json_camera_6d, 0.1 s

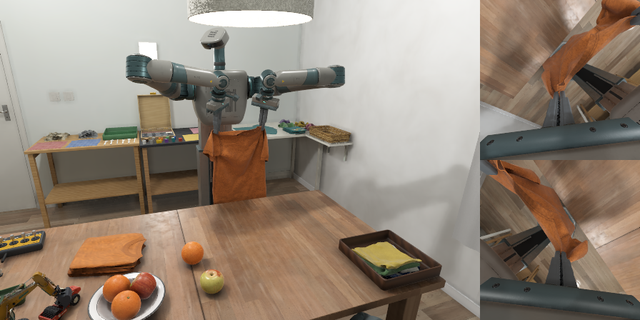R -116 -146 1457, -10 81 58, -47 48 -74, 2. L 112 -170 1523, -9 81 58, -92 -28 26, 3. Base. Camera 712, 0 -95 -32
{"right": {"position": [-0.116, -0.146, 1.457], "rotation": [0.876, 0.346, -0.335, -0.472, 0.478, -0.741], "gripper": 0.002}, "left": {"position": [0.112, -0.170, 1.523], "rotation": [-0.373, 0.516, -0.771, -0.924, -0.283, 0.257], "gripper": 0.003}, "base": [0.000, 0.000, 0.000]}

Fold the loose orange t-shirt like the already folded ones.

{"right": {"position": [-0.116, -0.146, 1.457], "rotation": [0.876, 0.348, -0.334, -0.472, 0.477, -0.741], "gripper": 0.000}, "left": {"position": [0.113, -0.170, 1.523], "rotation": [-0.372, 0.517, -0.771, -0.924, -0.282, 0.257], "gripper": 0.003}, "base": [0.000, 0.000, 0.000]}
